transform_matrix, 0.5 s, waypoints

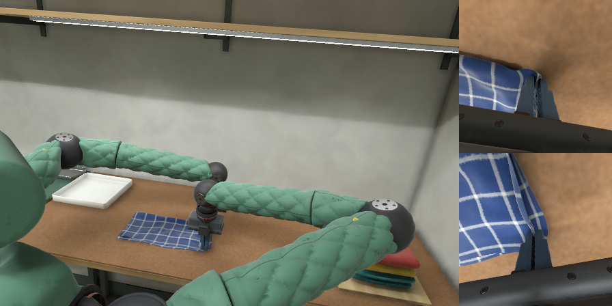R 608 -267 14, 7 1 -100, -5 -100 -2, 2. L 731 -267 14, -6 2 -100, -5 -100 -1, 7. Base. Camera -257 -395 680, 93 7 -35, 11 -99 7
right matrix: 0.996 -0.049 0.070 0.608 -0.050 -0.999 0.013 -0.267 0.069 -0.016 -0.997 0.014; gripper: 0.002
left matrix: 0.997 -0.051 -0.063 0.731 -0.050 -0.999 0.016 -0.267 -0.064 -0.013 -0.998 0.014; gripper: 0.007
base: 0.000 0.000 0.000

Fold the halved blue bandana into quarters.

right matrix: 0.996 -0.050 0.068 0.608 -0.051 -0.999 0.014 -0.265 0.067 -0.018 -0.998 0.023; gripper: 0.001
left matrix: 0.997 -0.050 -0.065 0.732 -0.048 -0.999 0.020 -0.265 -0.065 -0.017 -0.998 0.023
